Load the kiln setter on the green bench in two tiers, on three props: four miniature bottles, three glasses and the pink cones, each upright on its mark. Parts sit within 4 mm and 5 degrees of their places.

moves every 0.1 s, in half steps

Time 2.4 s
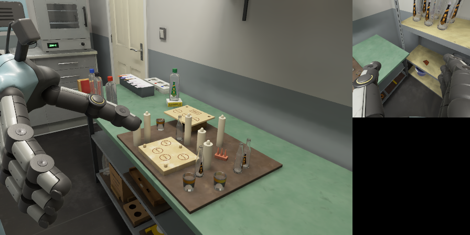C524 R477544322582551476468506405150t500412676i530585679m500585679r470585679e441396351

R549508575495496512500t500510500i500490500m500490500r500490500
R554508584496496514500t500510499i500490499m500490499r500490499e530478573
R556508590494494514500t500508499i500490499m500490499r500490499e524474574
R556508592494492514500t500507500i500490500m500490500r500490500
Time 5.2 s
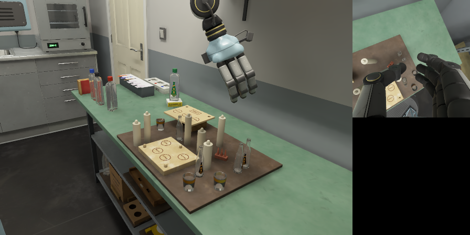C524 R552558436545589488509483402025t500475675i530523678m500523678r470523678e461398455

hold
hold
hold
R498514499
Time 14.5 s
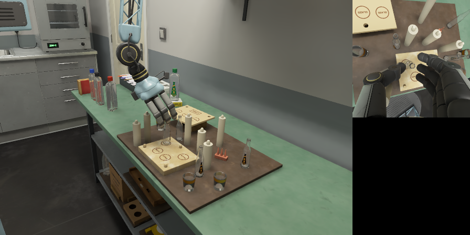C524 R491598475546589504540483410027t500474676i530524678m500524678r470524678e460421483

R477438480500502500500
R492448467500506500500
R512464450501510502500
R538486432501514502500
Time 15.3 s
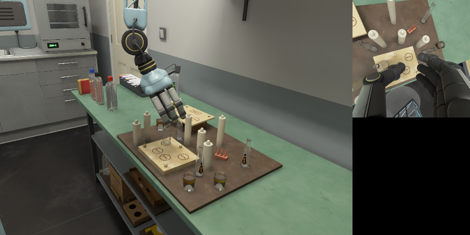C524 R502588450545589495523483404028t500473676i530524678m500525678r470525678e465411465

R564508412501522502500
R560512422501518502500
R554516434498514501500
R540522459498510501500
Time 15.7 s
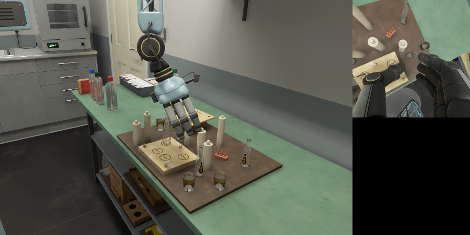C524 R514590433542590489510483402028t500473676i530524678m500525678r470525678e472413453

R524526482500506500500
R511516495
hold
hold
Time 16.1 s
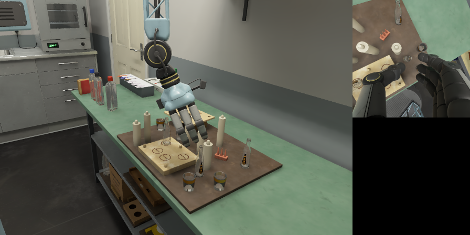C524 R517594430542590488507483402028t500473676i530524678m500525678r470525678e474417451

hold
R508516500
R518532499
R523548501
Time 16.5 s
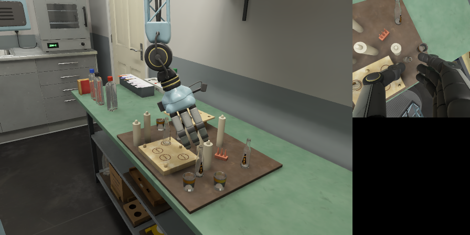C524 R519597430542590488507483402028t500473676i530524678m500525678r470525678e475420451

R524552503
R520544503
R513528502e508532512
R504514501e501516512
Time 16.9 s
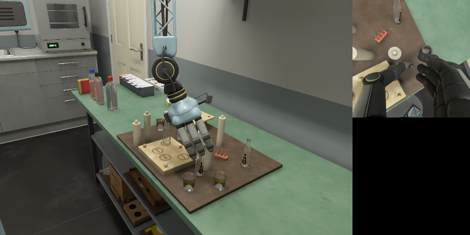C524 R523606430541590488507483402028t500473676i530524678m500525678r470525678e479430452

Re500506506
hold
hold
Rt500501500i500498500m500499500r500498500
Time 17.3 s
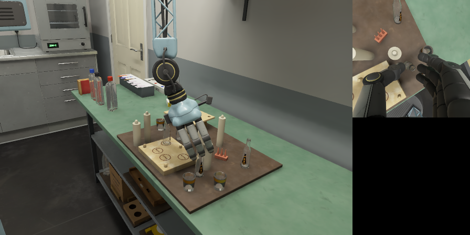C524 R523607431542590488507483402028t500473676i530524678m500525678r470525678e479430453

Rt500505500i500495500m500496500r500494500
Rt500508500i500492500m500492500r500491500
Rt500510500i500495500m500490500r500495500
Rt500505500i500495500m500496500r500494500
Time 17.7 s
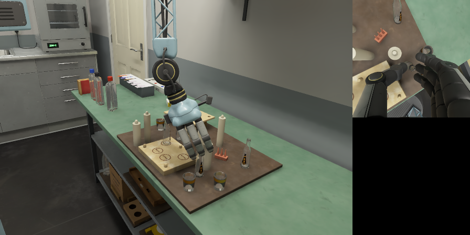C524 R523607431542590488507483402015t500480676i530518678m500518678r470518678e479430453

Rt500505500i500496500m500496500
Rt500501499i500499499m500499499r500499499
Rt500504498i500499499m500498499r500499499
Rt500504498m500497499
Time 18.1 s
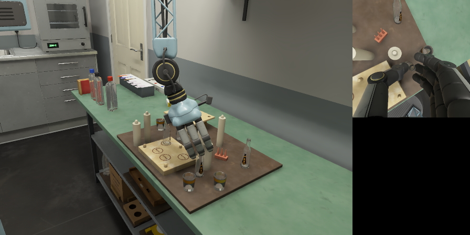C524 R523607431542590488507483402012t500482676i530515677m500517678r470515678e479430453

Ri500498500m500496499r500498500
Rt500504499
Ri500499500
Ri500499500m500495499
R500496500t500504499
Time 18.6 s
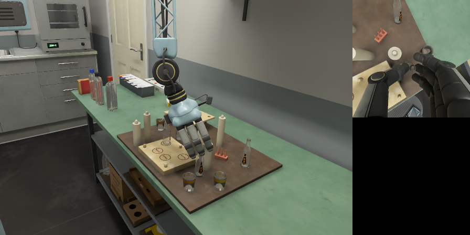C524 R523607431542590488507483402011t500483675i530513677m500517678r470513677e479430453

R498482501
R493468504498498501500r500499500
R473460516498496501500i500499500m500494498
R449460532500494500500
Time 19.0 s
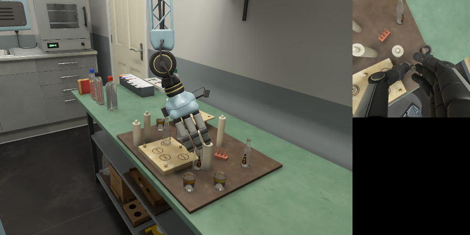C524 R520600433542590488509483402011t500483676i530513677m500517678r470512677e476425454

R428462544500490500500
R415466550500486500500
R411470553500486500500
R417476550500488500500
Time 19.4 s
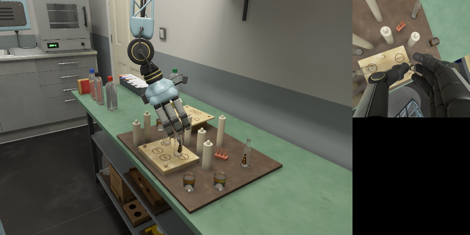C524 R502593444543590492518483403011t500483676i530512677m500517678r470512677e470416461

R431494541501490502500
R450514529501492502500
R473528516
R490532507500498500500
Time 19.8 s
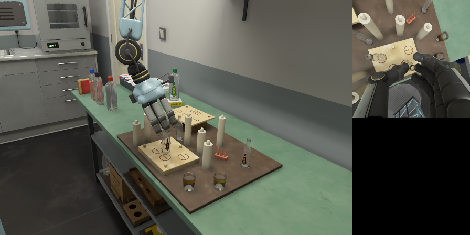C524 R493596449543590494523483404011t500483676i530512677m500517678r470512677e468418467

R496522501
hold
hold
R500500500
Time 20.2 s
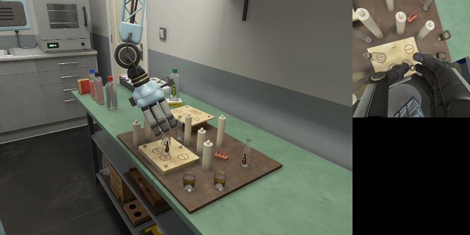C524 R493598449543590494523483404011t500483676i530512677m500517678r470512677e469421467

hold
R498506501
R496512501
R496514501
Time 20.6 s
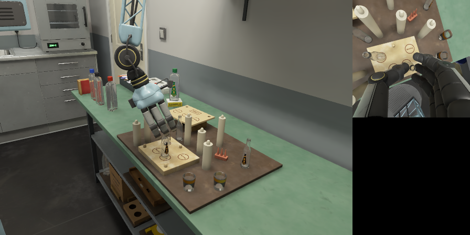C524 R493600450543590494523483404011t500483676i530512677m500517678r470512677e470422467

R498514501
R499510498
R499504498
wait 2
Rt500502499m500497499
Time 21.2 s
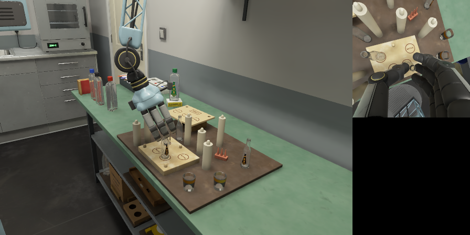C524 R492601450543590494523483404012t500482676i530512677m500518679r470512677e471424468

Rt500499500m500499500
Ri500501500m500501500r500501500
Rt500499500
Rt500499500i500502500m500501500r500502500
Rt500498500i500502500m500501500r500502500
Rt500495500i500506500m500505500r500506500
Rt500493500i500509500m500506499r500509500
hold
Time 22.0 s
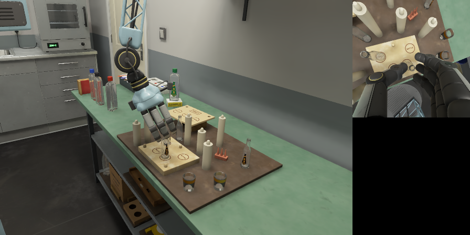C524 R493602450543590494523483404021t500478676i530518677m500522678r470518677e471424468

Ri500505501m500501500r500505501
Rr500503501
hold
Rr500501500
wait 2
R493482498t500499500i500501500m500501500r500501500
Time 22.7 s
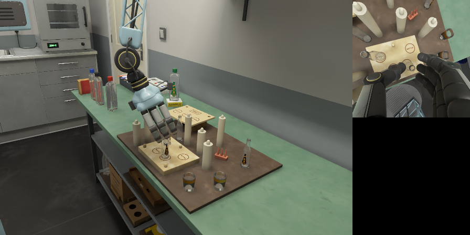C524 R493602450543590494523483404026t500474676i530523678m500523678r470523678e471424468

R484462496
R477444494
R479438494i500501500e470438496
R502446493
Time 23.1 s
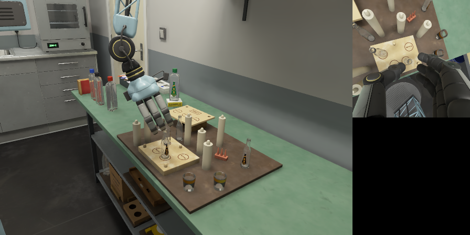C524 R489591448543590494523483404027t500474676i530524678m500524678r470524678e466414466

R529462493500502500500
R563482496500504500500
R589498497500504500500
R605504496500504500500
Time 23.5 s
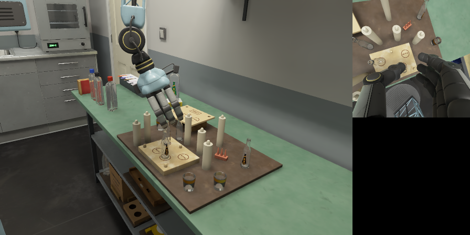C524 R500586447543590494521483404027t500474676i530525678m500524678r470524678e465409463

R609504495499504498500
R610504497499504498500
R610506497501504498500
R612506496501504498500
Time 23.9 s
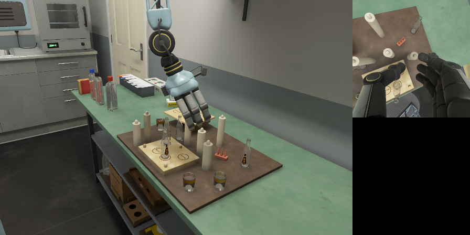C524 R524588446544590492518483403027t500474676i530525678m500524678r470524678e468413460

R611506494501504498500
R610504497499504498500
R608504497499504498500
R598510498501504498500
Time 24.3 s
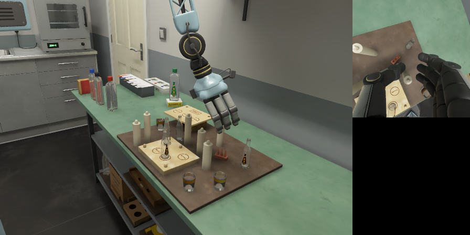C524 R547589445544589491515483403027t500474676i530525678m500524678r470524678e473420459

R585516498
R558522498499502496500
R534524501
R512516505
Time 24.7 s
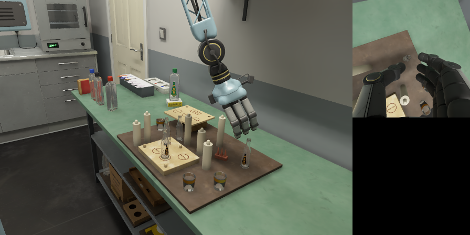C524 R561593444545589490513482402027t500474676i530525678m500524678r470524678e476429459

hold
hold
hold
hold
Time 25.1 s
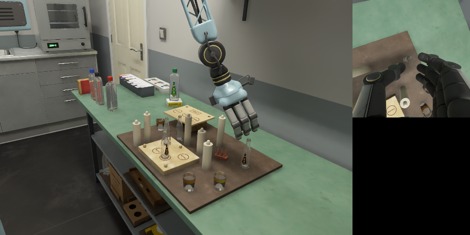C524 R561594445545589490513482402027t500474676i530525678m500524678r470524678e476430459

hold
R508516500
R515532502
R522548504
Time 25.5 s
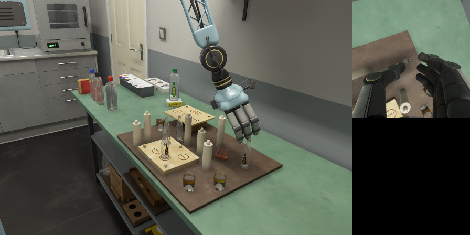C524 R563598445545589490513482402027t500474676i530525678m500524678r470524678e478434460

R526552505
R520544503
R513528502
R507512502
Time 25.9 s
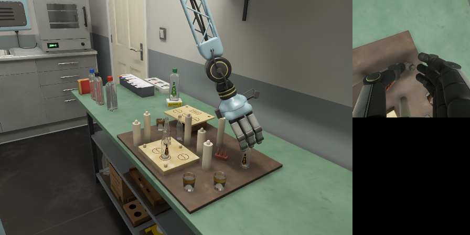C524 R567607445545589490513482402027t500474676i530525678m500524678r470524678e480444460

hold
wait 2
Rt500501500i500498500m500498500r500498500
Rt500505500i500494500m500494500r500494500
Rt500508500i500491500m500491500r500491500
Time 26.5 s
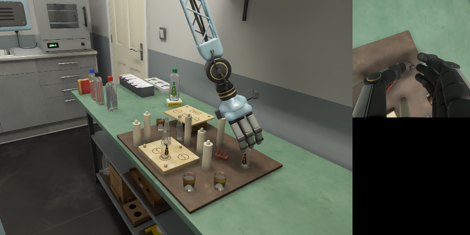C524 R567607445545589490513482402022t500476676i530521678m500521678r470521678e480444460

Ri500495500m500494500r500494500
Ri500494500m500494500r500494500
Rt500505500
Rt500502499i500499499m500498499r500499499
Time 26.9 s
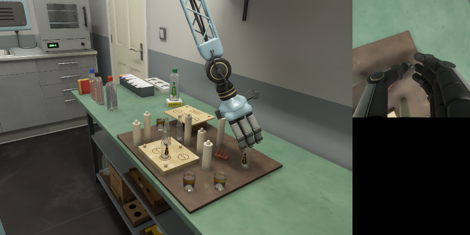C524 R567607445545589490513482402012t500481676i530515678m500516679r470514678e480444460

Rt500504498i500499499m500497498r500499499
Rt500504498
Rt500505498i500498499m500495498r500498499
hold
hold
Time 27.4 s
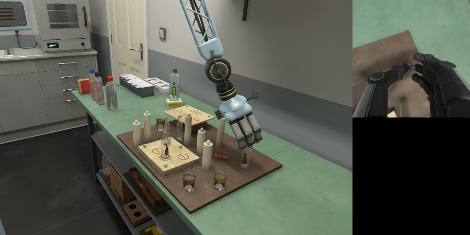C524 R567607445545589490513482402011t500482675i530513677m500517678r470513677e480444460

R500482500i500499500r500499500
R498462501
R488434503
R473420508501498502500
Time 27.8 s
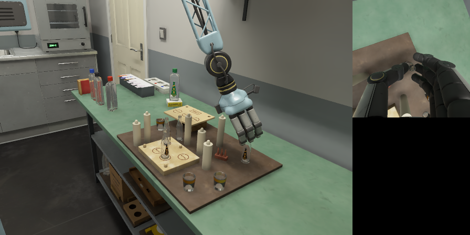C524 R566600446545589490513482402011t500482675i530513677m500517678r470512677e478437460

R455418517501496502500
R434430524500494500500
R417448531500494500500
R408462534500494500500e458438527
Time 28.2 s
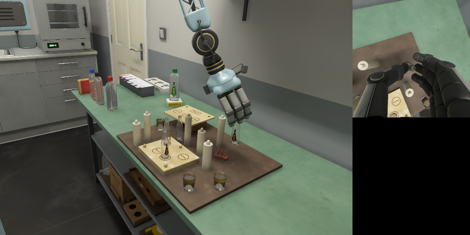C524 R554584451546589492517483403011t500482675i530513677m500517678r470512677e471419461

R402470529499494502500
R400474523499494502500
R399476517500494500500
R398478514500494500500
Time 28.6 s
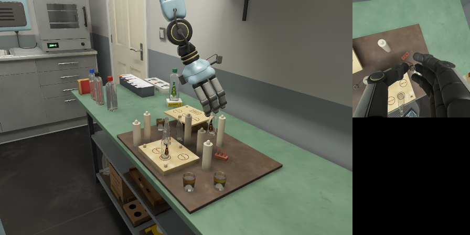C524 R533579456546588494522483404011t500482675i530513677m500517678r470512677e463408466

R397480510501494502500
R397482510501494502500
R396486508501492502500
R396494508499492502500e473480521
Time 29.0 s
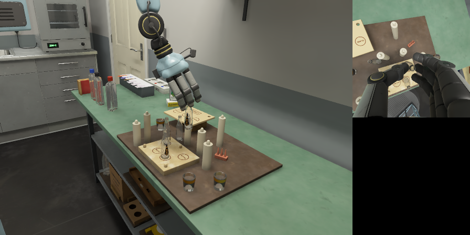C524 R511575459546589497526483405011t500482675i530513677m500517678r470512677e457400467

R400510507498494501500
R404528507500494500500
R420554505
R438572504501496502500
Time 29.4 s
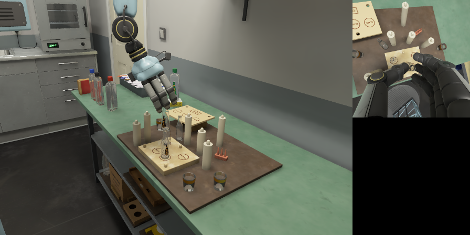C524 R491580460546589499530483406011t500482675i530513677m500517678r470512677e456404473

R461580503500496500500
R478576502500496500500
R489560499e524566518
R498542499
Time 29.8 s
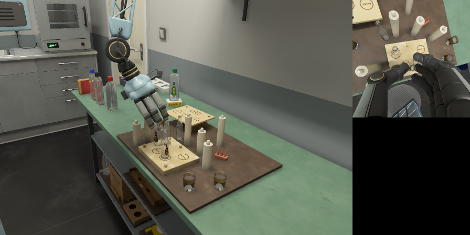C524 R485596461546589500533483407011t500482675i530513677m500517678r470512677e463420478

R500522500
hold
hold
hold
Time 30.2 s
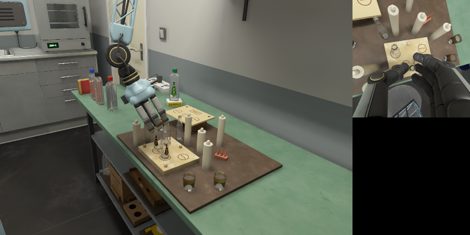C524 R485599461546589500533483407011t500482675i530513677m500517678r470512677e464423478

R499504502
R497510503
R498514501
R500514500
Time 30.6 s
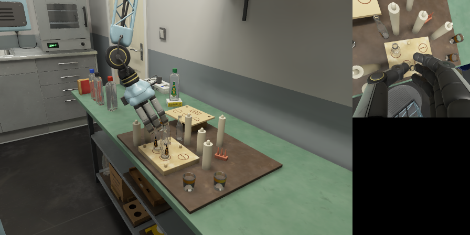C524 R485600461546589500533483407011t500482675i530513677m500517678r470512677e465425479

R500508500
hold
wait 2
R500500500t500503499
Rt500501500m500498500
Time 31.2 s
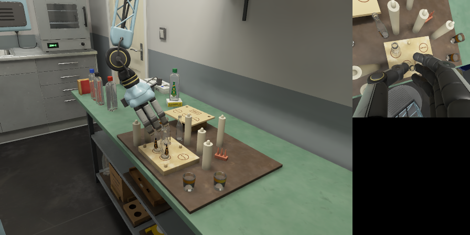C524 R485601461546589500532483407012t500482675i530513677m500517678r470512677e465426479

Rt500499500m500501500
Ri500501500r500501500
Rt500499500i500502500m500501500r500502500
Rt500499500m500501500
Rt500497500i500504500m500503500r500504500
Rt500494500i500508501m500506500r500508501
Ri500508501m500505500r500509501
